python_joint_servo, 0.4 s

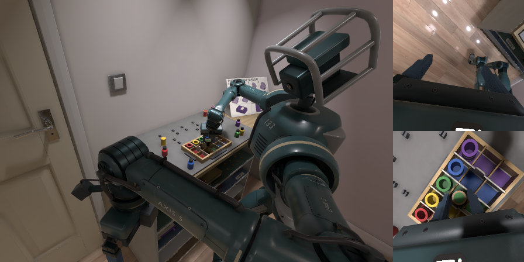R joints 90 50 -105 130 -112 99 -31, 362 -249 70, 15 -38 -91, -93 -37 0, 38. L joints -8 108 17 103 109 -93 17, 375 450 246, 0 0 -100, 0 -100 0, 110. Torso joints 356. Base. Camera 221 643 650, 20 -84 -51, -96 -28 8
right.servo_j([1.568, 0.878, -1.838, 2.263, -1.959, 1.728, -0.542])
right.gripper.move(0.038)
left.servo_j([-0.146, 1.891, 0.290, 1.794, 1.910, -1.628, 0.303])
left.gripper.move(0.110)
torso.move(0.356)
base.move(0.000, 0.000, 0.000)

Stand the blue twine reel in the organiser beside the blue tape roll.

right.servo_j([1.605, 0.933, -1.803, 2.266, -1.905, 1.735, -0.591])
left.servo_j([-0.145, 1.891, 0.290, 1.794, 1.910, -1.628, 0.304])
